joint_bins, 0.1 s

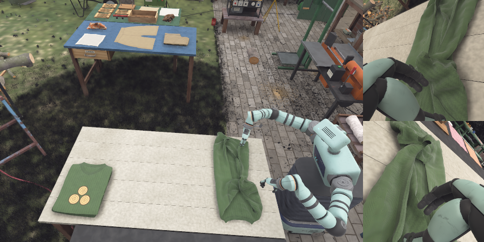R joints 97 53 -42 78 121 -95 10, 665 -119 101, 0 -1 -100, 45 89 0, 40, tips 12 13 105, 18 65 105, 3 66 105. L joints 100 84 -46 99 131 -99 37, 584 261 164, -9 6 -99, -80 59 10, 47, tips 13 -10 105, 18 -69 105, 4 -70 105. Torso joints 75. Base. Camera 1108 909 1372, 1 -69 -73, -100 -6 4

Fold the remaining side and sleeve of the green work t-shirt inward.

125 132 128 135 126 131 133 126 128 128 128 128 128 128 128 128 128 126 124 130 125 130 129 118 143 128 131 128 128 127 128 128 128 128 128 128 128 128
